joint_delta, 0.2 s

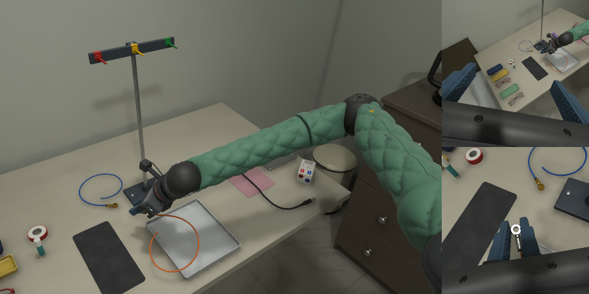R joints 57 81 -73 116 -138 47 55, 748 -531 859, 69 -4 -72, -4 -100 2, 15. L joints 76 25 -27 111 -95 90 -16, 709 31 1410, 34 -78 -52, -92 -17 -36, 110. Torso joints 632. Camera 399 131 1616, 14 -79 -59, -98 -21 5

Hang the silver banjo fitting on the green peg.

R521552511497646435320485 L500500500499500500500500
